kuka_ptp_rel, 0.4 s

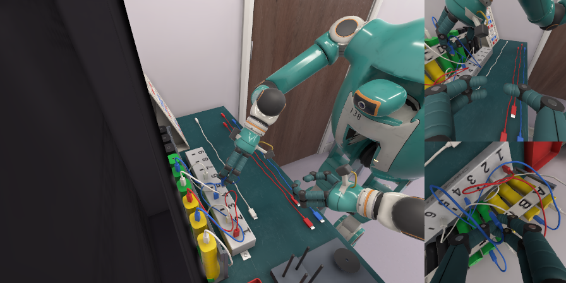R joints 56 27 -33 97 24 -85 -3, 610 -84 173, 67 11 -74, 41 77 49, 0, tips 0 -6 144, 12 10 147, -12 -1 143. L joints 29 32 -17 109 83 -64 46, 444 30 169, 20 -90 -40, -98 -20 -4, 24, tips 0 21 130, 12 -20 131, -12 -20 131. Torso joints 484. Base. Camera 808 253 633, -34 -68 -65, -88 47 -4

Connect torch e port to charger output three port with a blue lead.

R: PTP_REL {A1 -1.62, A2 -3.05, A3 -2.73, A4 -6.11, A5 -5.24, A6 5.31, A7 2.53}
R: SET_thumb({thumb_x 0.0, thumb_y -5.4, thumb_z 4.3})
R: SET_index({index_x 0.0, index_y 4.6, index_z 2.5})
R: SET_middle({middle_x 0.0, middle_y 4.9, middle_z 2.9})
L: PTP_REL {A1 0.24, A2 12.28, A3 2.42, A4 8.01, A5 2.93, A6 -11.07, A7 5.62}
L: GRIP(24.7)
